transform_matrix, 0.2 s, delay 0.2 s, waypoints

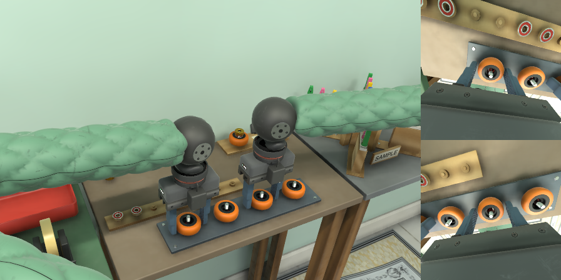R 597 156 30, 0 0 -100, 38 -93 0, 63. L 528 323 29, 0 0 -100, 38 -93 0, 60. Camera -78 365 667, 81 -10 -57, -9 -99 6
right matrix: 0.926 0.376 -0.002 0.597 0.376 -0.926 -0.001 0.156 -0.002 0.000 -1.000 0.030; gripper: 0.063
left matrix: 0.926 0.379 -0.003 0.528 0.379 -0.926 -0.004 0.323 -0.004 0.002 -1.000 0.029; gripper: 0.060

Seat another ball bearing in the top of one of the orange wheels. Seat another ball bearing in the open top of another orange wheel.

right matrix: 0.925 0.379 -0.003 0.599 0.379 -0.925 0.002 0.164 -0.002 -0.004 -1.000 0.077; gripper: 0.062
left matrix: 0.925 0.380 -0.003 0.530 0.380 -0.925 -0.003 0.328 -0.004 0.002 -1.000 0.074; gripper: 0.062
